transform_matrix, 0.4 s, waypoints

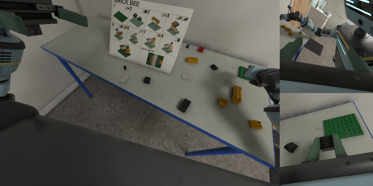R 700 -421 75, 80 -23 -55, -27 -96 0, 30. L 377 222 361, -16 -98 -7, -94 13 33, 110. Base. Camera 209 17 452, 52 14 -84, 26 -97 0
right matrix: 0.528 -0.273 0.804 0.700 -0.152 -0.962 -0.227 -0.421 0.835 -0.002 -0.550 0.075; gripper: 0.030
left matrix: 0.315 -0.935 -0.161 0.377 -0.118 0.130 -0.985 0.222 0.942 0.329 -0.069 0.361; gripper: 0.110
base: 0.000 0.000 0.000

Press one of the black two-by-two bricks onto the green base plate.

right matrix: 0.528 -0.273 0.804 0.700 -0.151 -0.962 -0.228 -0.420 0.835 -0.001 -0.550 0.075; gripper: 0.000
left matrix: 0.315 -0.935 -0.161 0.377 -0.117 0.130 -0.985 0.223 0.942 0.329 -0.069 0.361
base: -0.008 -0.030 0.002
